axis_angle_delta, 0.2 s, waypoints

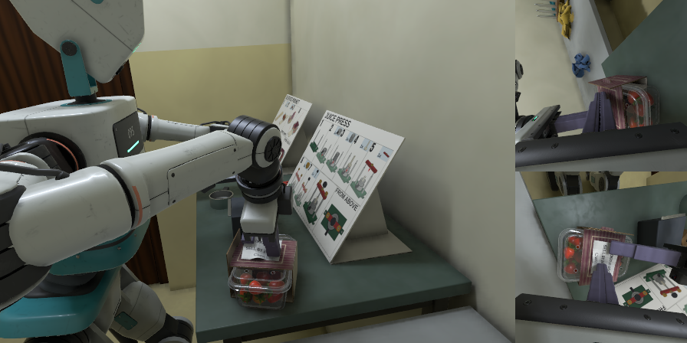R 427 -220 88, 13 40 -91, 28 86 42, 0. L 385 -186 96, -28 -82 -50, 16 48 -86, 0. Base. Camera 356 -748 424, 9 94 -32, 99 -12 -6

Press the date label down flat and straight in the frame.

right position: 0.0 0.0 -0.2; rotation: 0.55 -0.19 -0.82 0.3; gripper: 0.0
left position: 0.0 0.0 0.0; rotation: -0.49 0.17 -0.86 0.1; gripper: 1.3
base: -0.1 0.0 0.0
